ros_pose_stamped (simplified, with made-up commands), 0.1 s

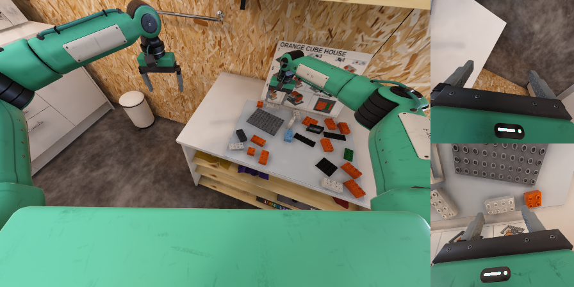R 769 -314 62, 1 0 -100, 32 95 0, 75. L 621 200 234, 0 0 -100, 0 100 0, 110. Base. Camera 129 1 573, 57 1 -82, 1 -100 0
right_pose: {position: {x: 0.7686, y: -0.3140, z: 0.0618}, orientation: {x: 0.161, y: 0.987, z: 0.001, w: 0.007}}
right_gripper: {position: 0.0748}
left_pose: {position: {x: 0.6212, y: 0.1996, z: 0.2343}, orientation: {x: 0.000, y: -1.000, z: 0.000, w: 0.001}}
left_gripper: {position: 0.1100}
base: {forward: 0.0000, left: 0.0000, turn_left: 0.000}

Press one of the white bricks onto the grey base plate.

right_pose: {position: {x: 0.7694, y: -0.3129, z: 0.0594}, orientation: {x: 0.165, y: 0.986, z: 0.001, w: 0.005}}
left_pose: {position: {x: 0.6202, y: 0.1993, z: 0.2351}, orientation: {x: 0.000, y: -1.000, z: 0.000, w: 0.001}}
